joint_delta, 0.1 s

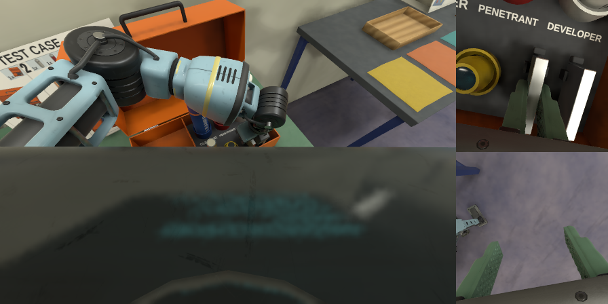R joints 104 143 -78 109 95 -98 -16, 28 -671 225, 0 -1 -100, -29 -96 1, 71. L joints 103 -4 -106 94 -105 82 -51, 390 -73 49, 19 10 -98, 48 -88 0, 12. Torso joints 476. Base. Head 0 66. Camera 125 0 523, 41 0 -91, 0 -100 0

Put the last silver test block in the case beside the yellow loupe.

L497499497499497498501496 B500500500 E501499
